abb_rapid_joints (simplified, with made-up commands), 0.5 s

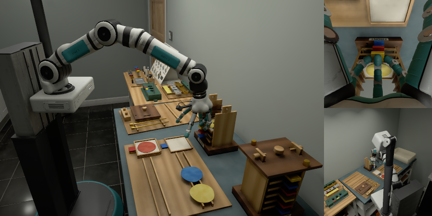R joints 12 54 64 4 55 -67, 766 -139 114, 14 2 -99, 60 79 11, 86, tips 0 -125 123, 111 -36 130, 14 16 146, 4 -6 134, -21 -9 147. Torso joints 752. Base. Camera 619 -1053 647, -4 90 -44, 100 4 -1
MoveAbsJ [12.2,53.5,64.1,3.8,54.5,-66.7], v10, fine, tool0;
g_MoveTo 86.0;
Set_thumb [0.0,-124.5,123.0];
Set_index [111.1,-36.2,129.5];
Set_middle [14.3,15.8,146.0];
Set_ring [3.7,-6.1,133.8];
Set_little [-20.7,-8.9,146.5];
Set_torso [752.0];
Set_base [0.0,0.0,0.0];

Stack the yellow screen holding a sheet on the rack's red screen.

MoveAbsJ [12.2,53.7,63.7,3.8,54.7,-66.6], v10, fine, tool0;
g_MoveTo 71.0;
Set_thumb [0.0,-124.3,123.5];
Set_index [111.2,-36.3,129.4];
Set_middle [11.4,14.9,142.1];
Set_ring [4.1,-6.0,132.7];
Set_little [-18.0,-5.9,142.4];
Set_base [0.0,-0.1,0.0];
